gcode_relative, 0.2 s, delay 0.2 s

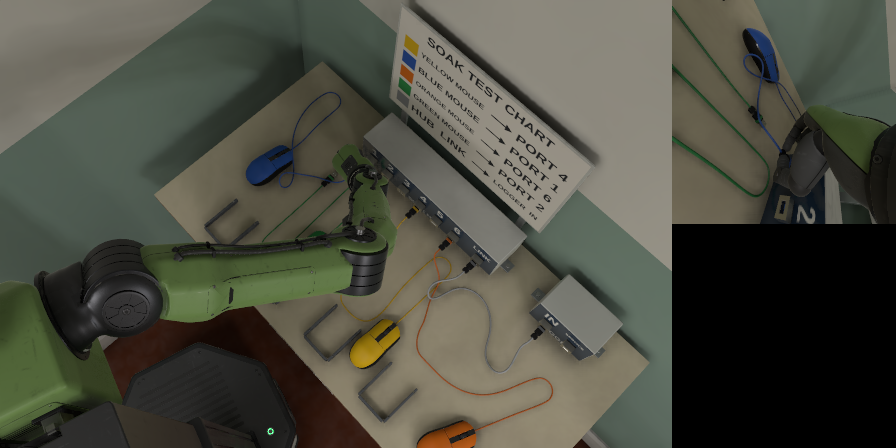R 281 -645 39, 14 -47 -87, 97 26 1, 3, tips 18 34 106, 19 58 108, 7 46 62, -10 44 56. Base. Camera -253 -320 1376, 31 -15 -94, -46 -89 -1

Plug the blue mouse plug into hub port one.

G91 G1 X-0.2 Y-2.6 Z-1.3 A-0.7 B-0.2 C0.0 S0.0
